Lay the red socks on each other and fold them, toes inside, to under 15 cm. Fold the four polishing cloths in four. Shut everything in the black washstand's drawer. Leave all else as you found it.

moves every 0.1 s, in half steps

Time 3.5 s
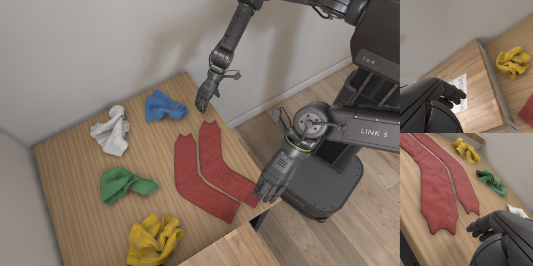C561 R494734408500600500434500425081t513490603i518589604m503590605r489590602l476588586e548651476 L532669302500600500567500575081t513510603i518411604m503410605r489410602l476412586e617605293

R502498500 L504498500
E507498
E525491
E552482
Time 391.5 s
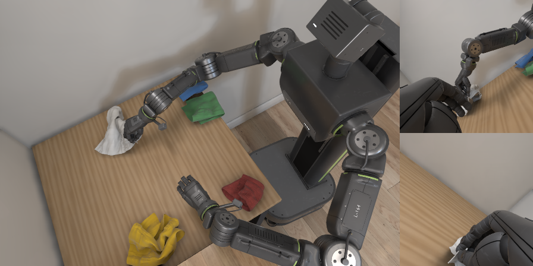C561 R421727366480597486408476468000t513540602i518547605m504547604r489543602l477544592e494712439 L478715314472585545556553436039t512486605i518435606m503435606r489434602l477432592e573701261

R502492501e498490499 L502492501e497496503
R502480501e498478499 L502480501e497482503
R502462501e498460499 L502464501e497466503
R502446501e498448499 L502446501e497450501
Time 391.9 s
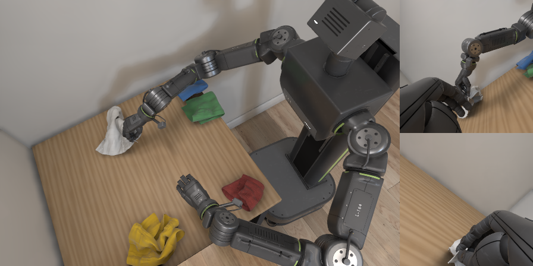C561 R421724366480597486408476469000t513540602i518547605m504547604r489543602l477544592e494709439 L478712314472585545556553436039t512486605i518435606m503435606r489434602l477432592e573698261

R502432501e497440497 L504432502e496442500
R502432501e497440497 L503432503e496442500
R502436501e499444497 L501438503e495444502
R502442501e499446497 L502444501e495446502
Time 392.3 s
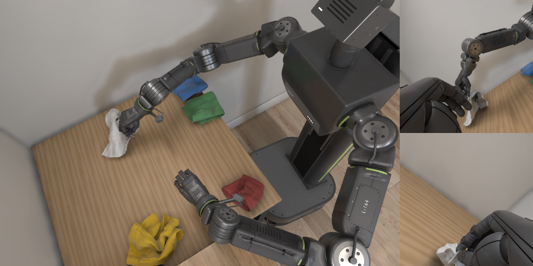C561 R421714366480597486408476469000t513540602i518547605m504547604r489543602l477544592e493700439 L478702314472585545556553436039t512486605i518435606m503435606r489434602l477432592e573689261

R502446501e501448498 L502446501e497448503
R502448501e501448498 L502448501e497448503
R504446502e501446498 L502444501e497448503
R504444502e501444498 L504444502e497446503
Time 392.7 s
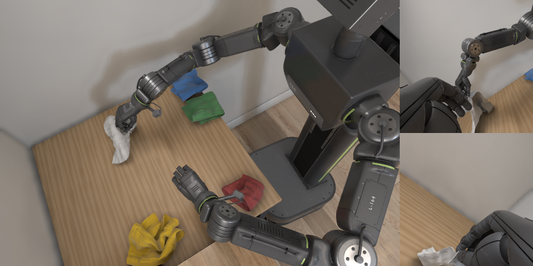C561 R421705366480597486408476469000t513540602i518547605m504547604r489543602l477544592e493691439 L478693314472585545556553436039t512486605i518435606m503435606r489434602l477432592e573680261

R502446501e501444498 L504446502e497446503
R502456501e503450499 L504456502e498450504
R502472501 Le497466503
hold
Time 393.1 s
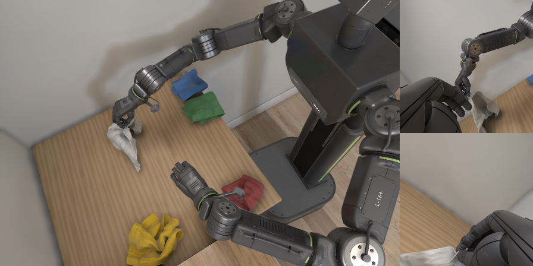C561 R421699366480597486408476469000t513540602i518547605m504547604r489543602l477544592e494683439 L478687314472585545556553436039t512486605i518435606m503435606r489434602l477432592e573673261

hold
hold
hold
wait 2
R516470498493496506500 L514508497505502504500t501499500i500502500m500501500r500501500l500502500
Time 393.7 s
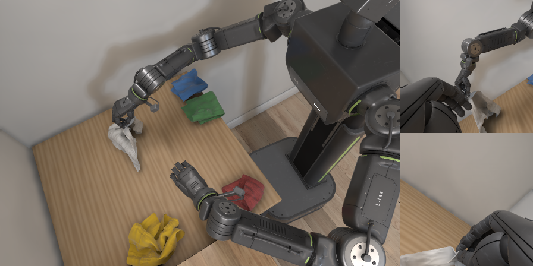C561 R421699366480597486408476469000t513540602i518547605m504547604r489543602l477544592e494683439 L478687314472585545556553436039t512486605i518435606m503435606r489434602l477432592e573672261

R526442494487494510500 L525518491510502508500t501497500i500503500m500503500r500503500
R538420492483492515500 L536528487514504512500t501494499m500502499l500503500
R541410489482492517500 L541532484515504515500t500498500i500502500m500503500
R543410490481490516500 L541534484515504515500t500496499i500503499r500503500l500503500
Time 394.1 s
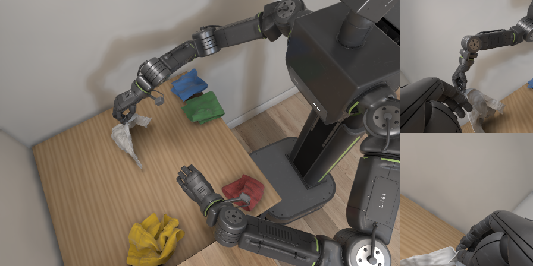C561 R425689364474594478411468467000t513540602i518547605m504547604r489543602l477544592e494682443 L483690313468580551552560439032t513482604i518437606m503437605r489437602l477435592e579677261

R544410488481490514500 L539534484516504513500t500490498i499506498m500503499r500502500
R550418488482490512500 L535532484514506512500t500498500i500502500m500501500
R558426485485492509500 L528528484513506510500t500502501i500499501
R563434483486490507500 L524526484511508509500i500498501
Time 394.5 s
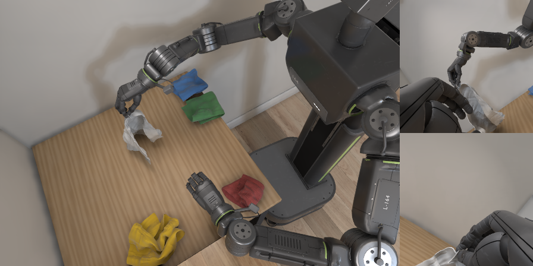C561 R432675362469589468415458467000t512540602i518547605m504547604r489543602l477544592e494681445 L488695310464573558546568443026t513479604i518440605m503439605r489439602l477437592e585683262

R566436482489490506500 L521524485510508506500
R569438481489490506500 L521524485510508508500
R569438481489490506500e491478505 L519524484510508508500
R569438481487490505500e488460514 L520524482510508508500
